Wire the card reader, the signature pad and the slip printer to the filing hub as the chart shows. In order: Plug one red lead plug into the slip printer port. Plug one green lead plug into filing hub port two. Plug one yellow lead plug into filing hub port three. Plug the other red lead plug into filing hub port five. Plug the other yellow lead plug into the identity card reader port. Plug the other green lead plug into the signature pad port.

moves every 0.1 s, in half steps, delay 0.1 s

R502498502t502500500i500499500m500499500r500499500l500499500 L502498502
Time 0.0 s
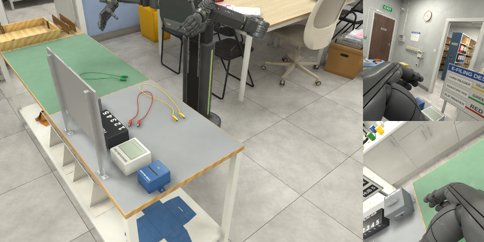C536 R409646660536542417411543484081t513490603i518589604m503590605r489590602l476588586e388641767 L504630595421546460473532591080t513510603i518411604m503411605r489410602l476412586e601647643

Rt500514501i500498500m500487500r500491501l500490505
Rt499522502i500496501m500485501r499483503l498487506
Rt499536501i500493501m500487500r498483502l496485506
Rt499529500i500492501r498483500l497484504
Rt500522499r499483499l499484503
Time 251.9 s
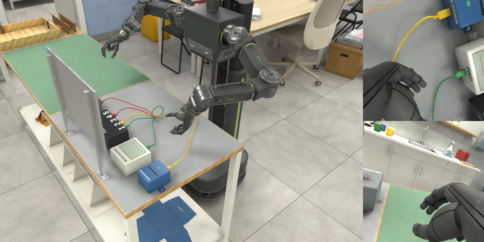C536 R412684639487590458405476479027t513533604i518573605m503573606r491532549l482532545e451648738 L495694507417537542471407524059t512496604i518425606m503424605r490427602l478428592e591661529

L552454541r500498500
L539466531
L523480518
L512490510
hold
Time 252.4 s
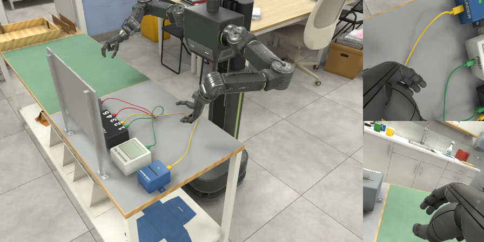C536 R412684639487590458405476479027t513533604i518573605m503573606r491532549l482532545e451648738 L504686514417537542471407524060t512497604i518425606m503424605r489424602l477423591e602654532

hold
hold
hold
hold
hold
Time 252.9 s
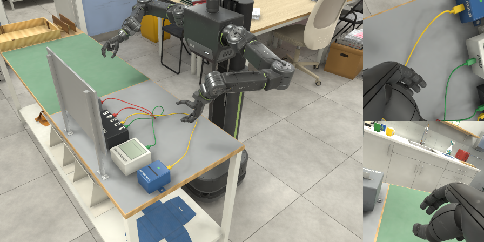C536 R412684639487590458405476479027t513533604i518573605m503573606r491532549l482532545e451648738 L504686515417536543471407524060t512497604i518425606m503424605r489424602l477423591e603653532

hold
hold
hold
hold
hold
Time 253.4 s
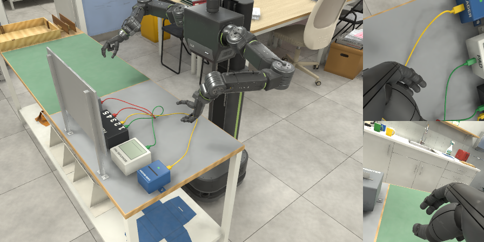C536 R412684639487590458405476479027t513533604i518573605m503573606r491532549l482532545e451648738 L504686515417536543471407524060t512497604i518425606m503424605r489424602l477423591e603653532

done
